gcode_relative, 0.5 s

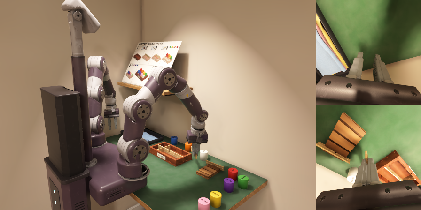R 428 -196 91, 11 17 -98, -83 55 0, 3. L 287 393 102, 3 -3 -100, -86 51 -4, 27. Base. Camera -412 -913 613, 62 75 -24, 77 -64 0

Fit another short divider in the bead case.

T1 G91 G1 X-9.6 Y53.8 Z-0.4 A0.1 B-0.4 C-16.9 S0.1
T2 G91 G1 X-0.2 Y0.3 Z-0.1
